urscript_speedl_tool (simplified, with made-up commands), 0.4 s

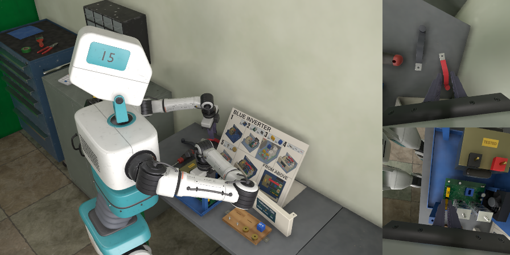R 19 1229 1230, 1 100 0, 73 -1 68, 8. L 69 1222 1666, 12 95 29, 36 -31 88, 29. Base. Camera 1285, -2 58 82, 100 4 0

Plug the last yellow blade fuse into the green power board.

right: speedl(in_tool([0.000, 0.000, 0.020, 0.00, 0.00, 0.00]), a=5)
right: rq_move(255)
left: speedl(in_tool([0.000, 0.000, 0.000, 0.00, 0.00, 0.00]), a=5)
left: rq_move(198)
set_base([0.000, 0.000, 0.000])
